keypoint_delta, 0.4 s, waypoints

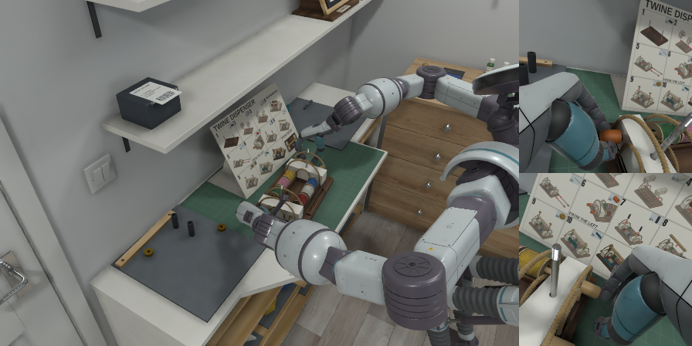R 186 981 1307, -10 98 -19, -89 0 46, 28, tips 21 34 153, 30 82 155, 6 82 154. L -3 978 994, 31 69 65, 90 1 -44, 6, tips 22 -39 153, 24 -76 154, 9 -56 79. Base. Camera 1034, 0 63 78, 100 1 0

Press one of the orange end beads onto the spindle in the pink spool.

R500500500496500502504500498t500500500i500499500m500500500 L503501506495499503507499497t501490497i501510497m500501501 B500500500
